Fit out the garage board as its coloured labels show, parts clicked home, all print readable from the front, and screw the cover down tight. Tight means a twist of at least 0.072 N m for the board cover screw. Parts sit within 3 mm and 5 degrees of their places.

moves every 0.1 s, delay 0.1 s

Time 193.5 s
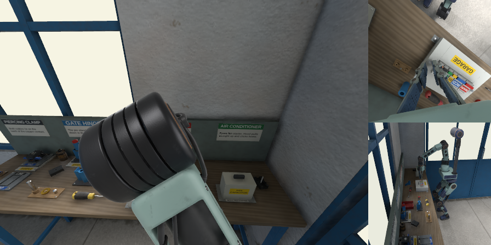C527 R485634359500600500439500420017e489521281

R501500500500462500500
R501500501500462500500
R501500501500462500500
R500501500500462500500
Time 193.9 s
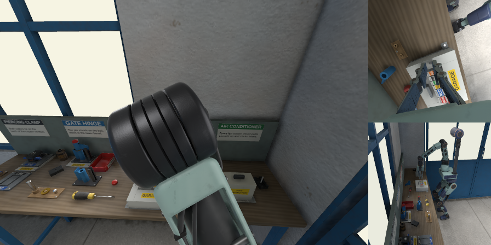C527 R486634359501600500500500400017e496518283

R500502501500463501500
R501506500500468501500e504500504
R501510500500475500500e500502504
R499508500500486500500
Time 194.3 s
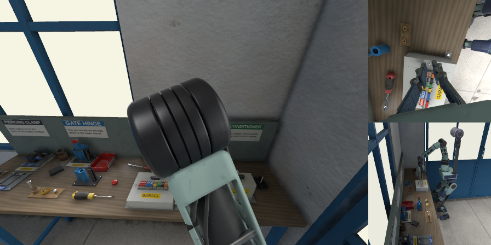C527 R486636359500600500546500411017e499518285

hold
hold
hold
R500505500
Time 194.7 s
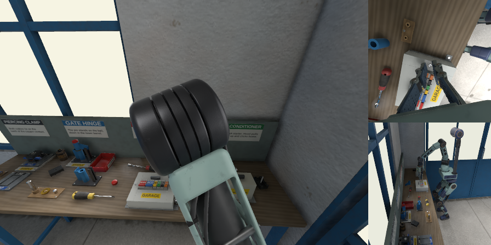C527 R486636359500600500549500413017e499518286

R500509500500500499500
R500509500
R500505500501500500500
hold
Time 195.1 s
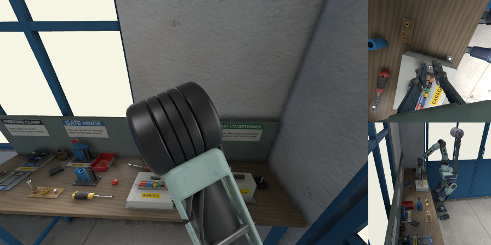C527 R486639359501600500550500413017e497519287

hold
hold
R500502500500500500492
R500502500500500500492
R500502501500500500485
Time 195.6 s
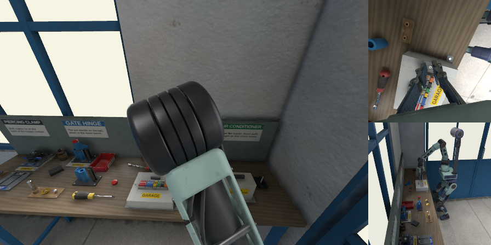C527 R486639359500600501550500413010e498519287

hold
hold
hold
hold
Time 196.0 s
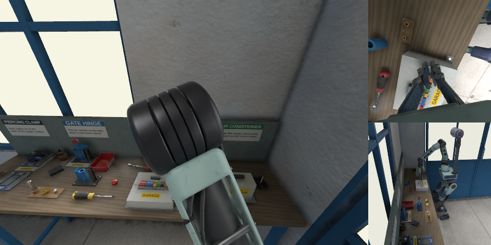C527 R486639359500600500550500413008e498519287

hold
hold
hold
R500501500500516500500
R500501499500531500500
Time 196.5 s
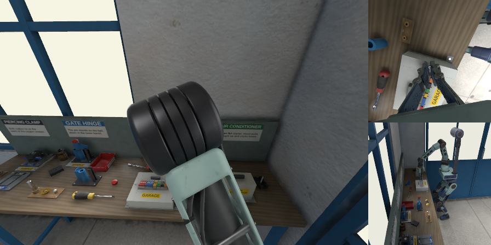C527 R486639359500600500542500409007e497519287

R500501499500538500500
R500501499500539500500
R499501499500540500500
R499501499500540500500
